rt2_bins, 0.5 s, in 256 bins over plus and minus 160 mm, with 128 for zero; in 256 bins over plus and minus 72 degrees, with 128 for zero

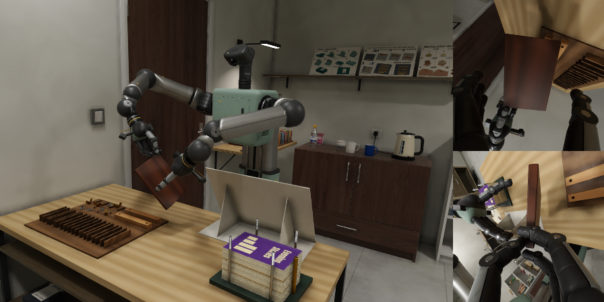R 573 -44 305, -12 67 -74, -10 -75 -66, 10, tips 0 -12 145, 23 -8 140, 0 16 148, -23 -6 141. L 593 90 244, -18 -80 -57, 90 10 -43, 126, tips 0 81 142, 23 -79 143, 0 -79 143, -23 -79 144. Base. Camera 1349 1002 592, -74 -64 -21, -66 75 4

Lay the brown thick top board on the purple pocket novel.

0 128 128 128 128 128 128 255 128 128 128 128 128 128 128 128 128 128 128 128 125 111 115 127 127 126 1 128 128 128 128 128 128 128 128 128 128 128 128 128 128 128
